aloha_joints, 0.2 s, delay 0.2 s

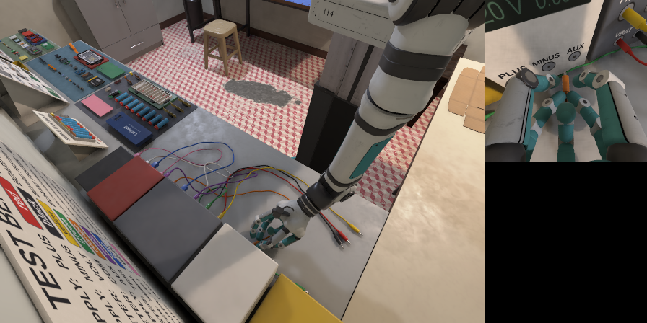R joints -31 83 100 49 -55 147, 569 130 33, 75 -26 -60, -65 -40 -64, 23, tips 0 -29 147, 27 -9 146, 5 6 147, 12 -17 93, -8 -3 146. Torso joints 940. Base. Camera 733 250 669, -40 -45 -80, -72 70 -3
[-0.546, 1.448, 1.747, 0.848, -0.958, 2.564, 0.14, 0.000, -0.029, 0.147, 0.027, -0.009, 0.146, 0.005, 0.006, 0.147, 0.012, -0.017, 0.093, -0.008, -0.003, 0.146, 0.940, 0.000, 0.000, 0.000]

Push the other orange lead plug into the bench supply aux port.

[-0.549, 1.437, 1.761, 0.851, -0.961, 2.567, 0.13, 0.000, -0.029, 0.147, 0.027, -0.009, 0.146, 0.003, 0.004, 0.145, 0.012, -0.017, 0.093, -0.006, -0.002, 0.145, 0.940, 0.000, 0.000, 0.000]
